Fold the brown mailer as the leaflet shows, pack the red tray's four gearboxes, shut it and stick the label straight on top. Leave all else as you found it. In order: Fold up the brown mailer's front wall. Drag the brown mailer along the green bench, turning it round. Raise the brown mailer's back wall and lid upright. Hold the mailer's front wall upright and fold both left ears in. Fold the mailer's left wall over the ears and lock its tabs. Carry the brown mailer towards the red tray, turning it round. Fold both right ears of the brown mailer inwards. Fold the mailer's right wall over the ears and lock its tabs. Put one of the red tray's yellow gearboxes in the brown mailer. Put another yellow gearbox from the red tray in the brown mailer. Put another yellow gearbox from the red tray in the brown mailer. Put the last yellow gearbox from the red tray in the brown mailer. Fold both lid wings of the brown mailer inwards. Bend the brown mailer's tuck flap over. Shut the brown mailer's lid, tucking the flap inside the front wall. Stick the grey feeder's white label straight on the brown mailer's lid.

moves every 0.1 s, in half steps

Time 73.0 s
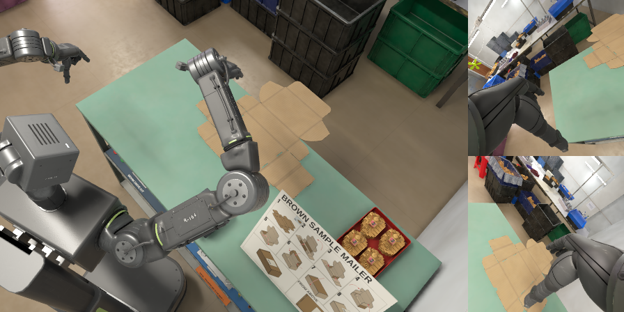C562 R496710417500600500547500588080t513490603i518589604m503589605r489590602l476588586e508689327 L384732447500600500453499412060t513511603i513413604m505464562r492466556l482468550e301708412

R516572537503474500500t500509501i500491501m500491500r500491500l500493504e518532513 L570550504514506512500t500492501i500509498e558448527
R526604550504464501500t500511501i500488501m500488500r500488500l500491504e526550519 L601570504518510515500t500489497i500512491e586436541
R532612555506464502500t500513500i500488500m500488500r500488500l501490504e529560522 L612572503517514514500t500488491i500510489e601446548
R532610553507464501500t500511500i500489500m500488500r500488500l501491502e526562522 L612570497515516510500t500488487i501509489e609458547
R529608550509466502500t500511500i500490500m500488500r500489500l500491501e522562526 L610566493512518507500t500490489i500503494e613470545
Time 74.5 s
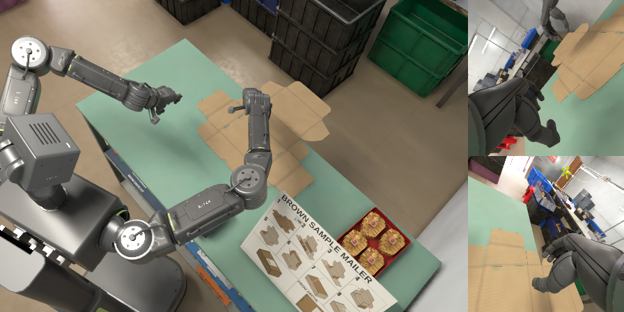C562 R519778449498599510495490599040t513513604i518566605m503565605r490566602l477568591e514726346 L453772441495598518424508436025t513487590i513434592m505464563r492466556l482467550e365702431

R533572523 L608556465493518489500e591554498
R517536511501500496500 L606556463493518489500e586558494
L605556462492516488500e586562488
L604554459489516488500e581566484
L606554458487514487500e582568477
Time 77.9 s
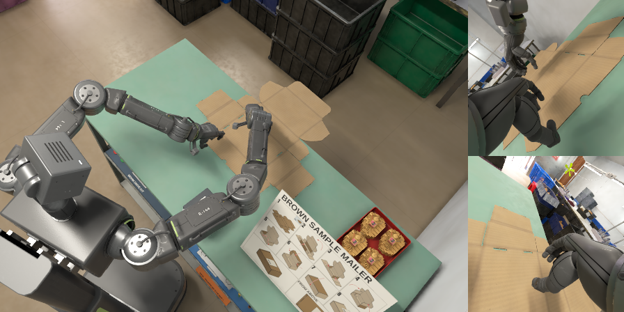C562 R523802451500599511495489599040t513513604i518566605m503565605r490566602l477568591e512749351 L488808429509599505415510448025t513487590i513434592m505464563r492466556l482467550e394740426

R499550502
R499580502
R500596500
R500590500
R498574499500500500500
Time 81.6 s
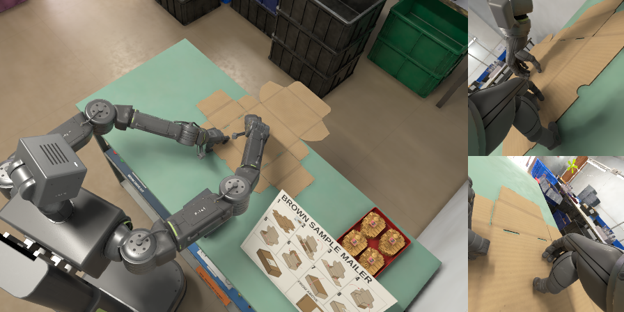C562 R523820452500600509495491599039t512514603i518566605m503565605r490566602l477568591e507761356 L493824434509599505415511449029t514490592i513434592m505464563r492466556l482467550e398760422

Rt506489502 L505492507t499494498e495508503
L506488505e496508502
L506488505501500498500t499493497e496506502
L506486505504500495500
L506488505505500491500t499492496
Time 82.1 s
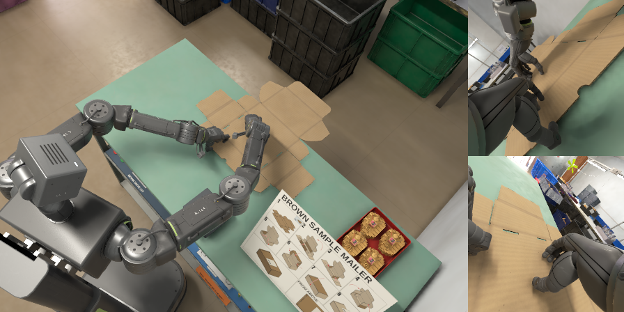C562 R523820452500600509495491599039t513514604i518566605m503565605r490566602l477568591e507761356 L493821434510599506415512449028t514490592i513434592m505464563r492466556l482467550e397761423

L506490505506500490500
L508494506t498492496
R498538499 L509496505t498492496
Rt506488501 Lt499492495
Lt499492495
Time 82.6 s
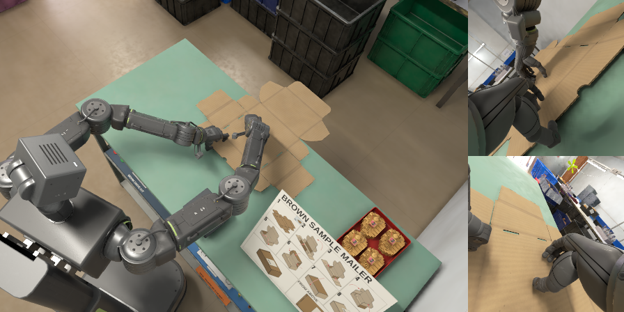C562 R523820452500600509495491599039t512514604i518566605m503565605r490566602l477568591e507761356 L493819434515599509415517450026t514488591i513434592m505464563r492466556l482467550e395762424

Rt507488501
Lt499493495
Le500518497
Rt508488501 Lt500493494e494552492
L512502507501500498500t501494494e489578485
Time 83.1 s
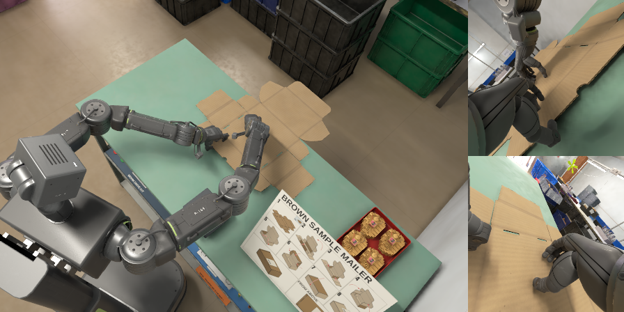C562 R523820452500600509495491599039t512514604i518566605m503565605r490566602l477568591e507762356 L493819433515599509415517450025t514487591i513434592m505464563r492466556l482467550e394765424

Le489590475
Lt500501499e494592466
Rt507488501 Lt498506503e496590458
R495536496 L499502504t498507504e503586450
R495534496 Le507580441
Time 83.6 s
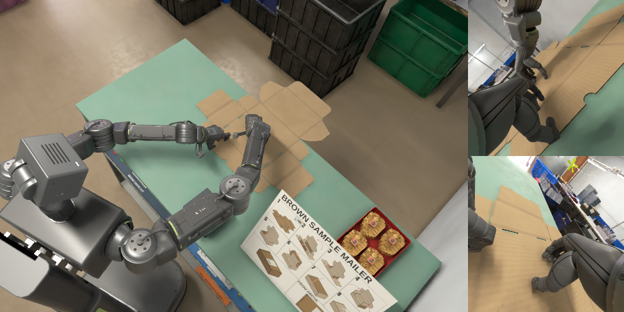C562 R524820452499600509495491599039t514514604i518566605m503565605r490566602l477568591e507761356 L494819434515598509415518450023t514485589i513434592m505464563r492466556l482467550e393783417

Le514576433
L500502503e520568426
L500502503e520550436
Rt506488500 Le513528459
hold
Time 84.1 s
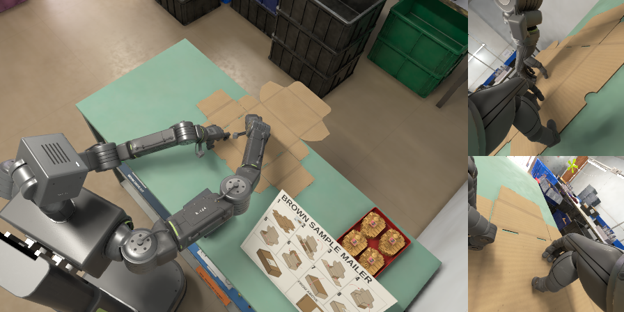C562 R524820452499600509495491599039t513514604i518566605m503565605r490566602l477568591e507761356 L494819434515598509415517450025t513487591i513434592m505464563r492466556l482467550e396796404

hold
Rt505488501
hold
L502498501501498498500
Rt506489502 L500478503507498488500e483502514
L500454503514500477500e467500530
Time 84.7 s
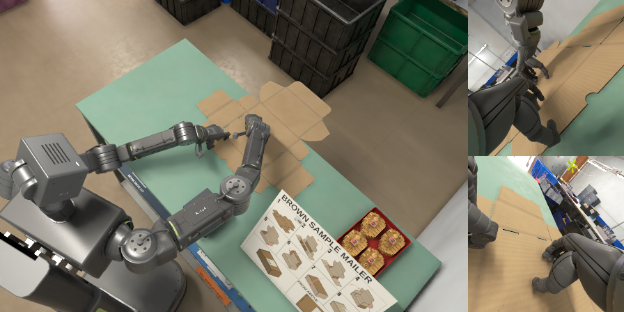C562 R524820452499600509495491599039t513514604i518566605m503565605r490566602l477568591e507761356 L494818434517598511416520450025t513487591i513434592m505464563r492466556l482467550e396797404

L505448507514502477500e472488539
L513456513e489470538
L521468518e507456535
Rt506489501 L525474523e516448531
L528478523e519448527
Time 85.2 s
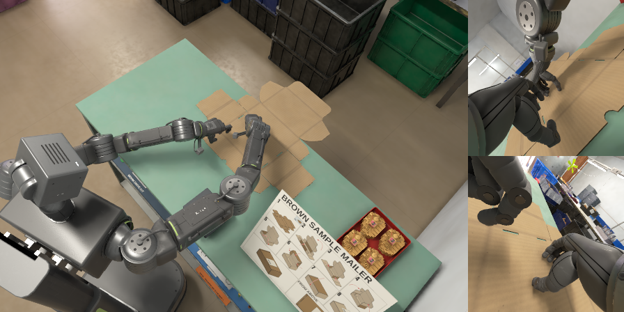C562 R523820452499600509495491599039t513514604i518566605m503565605r490566602l477568591e507761356 L497809437526595516418531452025t513487591i513434592m505464563r492466556l482467550e394790412

L529480527e520446522
L527484530501500496500e517452520
Rt505488501 L524488533504500493500e512460517
L520494535506500490500e506468515
L520496538509500486500e504472514
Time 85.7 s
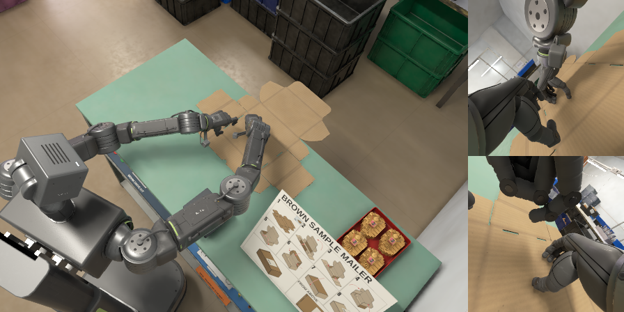C562 R523820452500600509495491599039t513514604i518566605m503565605r490566602l477568591e507761356 L503805443529594517419534452025t513487591i513434592m505464563r492466556l482467550e397780416

Rt505488500 L519498539512500479500e499484510
L519500539516500472500e495498506
L518506538518500466500e491514498
L517512535521500463500e495528488
Rt505489501 L516514531523500460500e499542476
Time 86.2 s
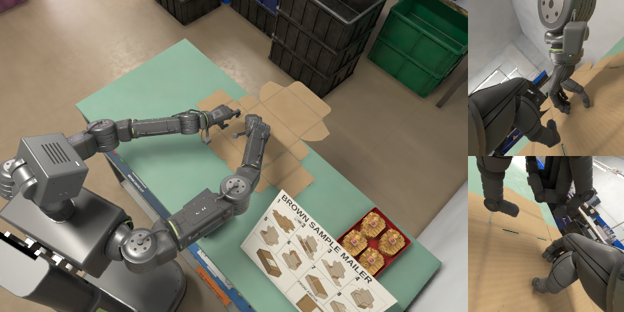C562 R523820452500600509495491599039t513513603i518566605m503565605r490566602l477568591e507761356 L507805451545585527427553456025t513487591i513434592m505464563r492466556l482467550e396780417

L509512526524502462500e501550467
L495486509513506482500e481510507
L476456491499508504500e461456553
Rt505490502 L458434478489508522500
L442434475484510531500
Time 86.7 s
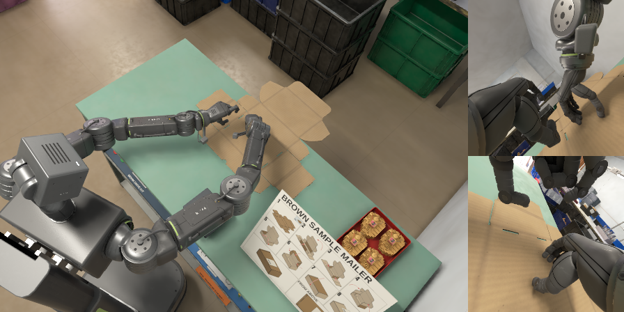C562 R524820452499600509495491599039t513514603i518566605m503565605r490566602l477568591e507761356 L506799454557575533434566464025t513487591i513434592m505464563r492466556l482467550e391778421

L428444477483512536500
L419456479482512537500e431410557
L410466480482512537500
L406472482482512537500
L403476482482514537500
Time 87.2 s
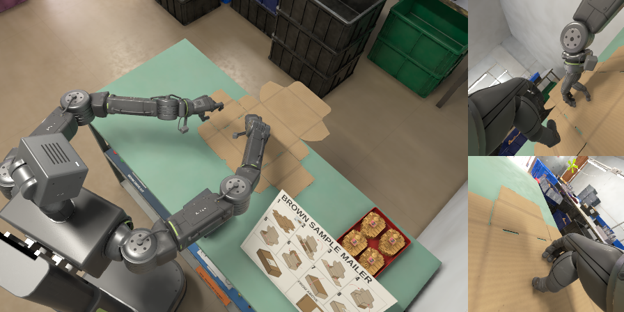C562 R523820452499600509495491599039t513514604i518566605m503565605r490566602l477568591e507761356 L490790449541589521419546463025t513487591i513434592m505464563r492466556l482467550e376760433

L406476481482512534500
L433484486487510525500
L465492492
Rt505489501
hold
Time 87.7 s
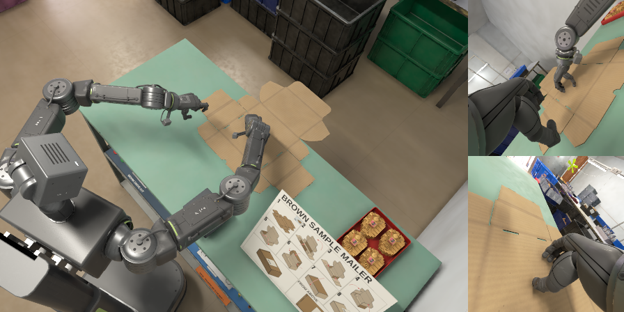C562 R523820452500600509495491599039t513514604i518566605m503565605r490566602l477568591e507761356 L474786445525596510410527466025t513487591i513434592m505464563r492466556l482467550e367752436

hold
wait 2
L503502503
L505504504
hold
hold
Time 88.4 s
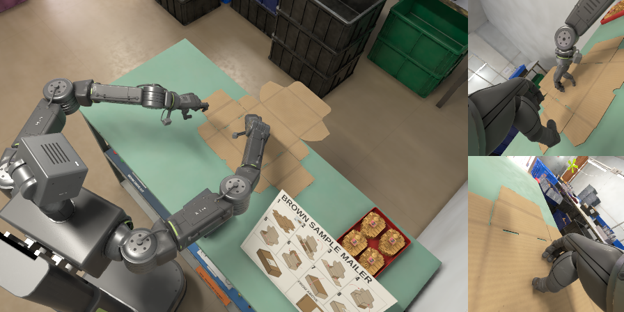C562 R523820452500600509495491599039t512514604i518566605m503565605r490566602l477568591e507761356 L474786446525596510410526466025t513487591i513434592m505464563r492466556l482467550e368752436

L504502501
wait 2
L517528486498494506500
L530552470495490509500
L542572456494486510500
L546576455495486512500
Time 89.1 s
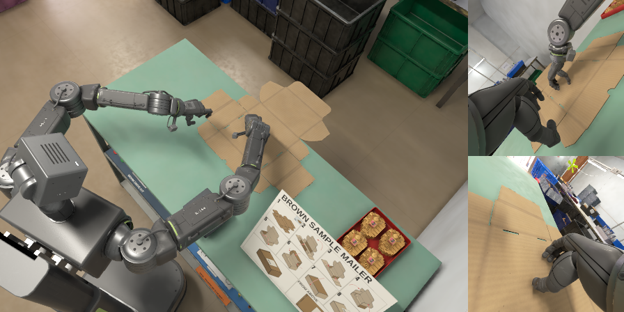C562 R523820452500600509495491599039t512514604i518566605m503565605r490566602l477568591e507761356 L478793442520598508410522461025t513487591i513434592m505464563r492466556l482467550e374755435

L544578453495486512500e565526476
L544576453495486512500
L544576453494486510500
L543576458494486510500
Rt504490501 L535582474
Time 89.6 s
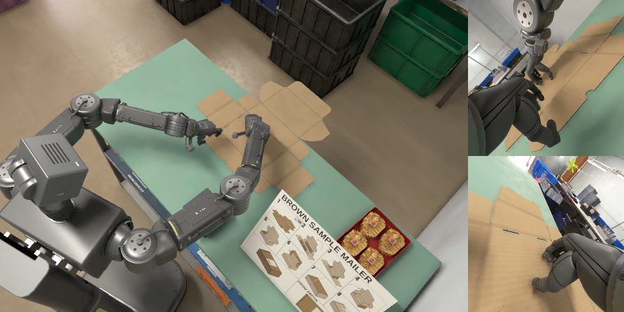C562 R523820452500600509495491599039t512514604i518566605m503565605r490566602l477568591e507761356 L486808432512599506413514452025t513487591i513434592m505464563r492466556l482467550e388762428

L525584492
L513570503
L508548506
L503532505
L505526507
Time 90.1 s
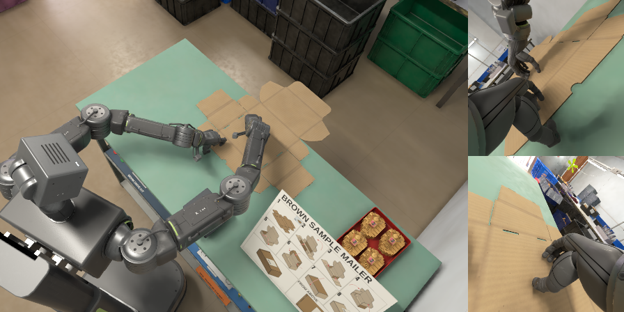C562 R523820452500600509495491599039t512514604i518566605m503565605r490566602l477568591e507761356 L490822430509599505414511449025t513487591i513434592m505464563r492466556l482467550e392769424

L514518512
L521510518
L525508521
L522508521
hold
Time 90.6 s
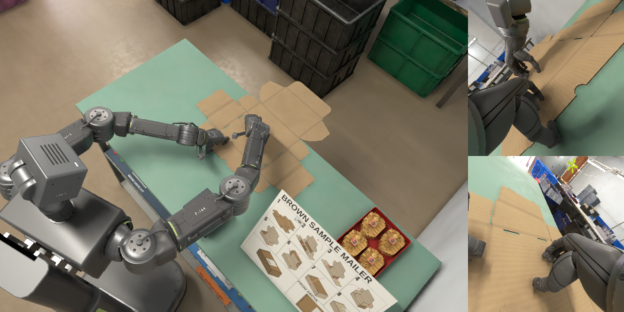C562 R523820452500600509495491599038t512515604i518566605m503565605r490566602l477568591e507761356 L493824433509599505414511449027t513489591i513434592m505464563r492466556l482467550e395770422

hold
R500536500t506488501
R500538500 L508510509t499496499
L508506509
Rt506488500 L511502509t498495499e506490499
L511498509t498494499e507486501
Rt507488501 L509496508t498493498e504490501
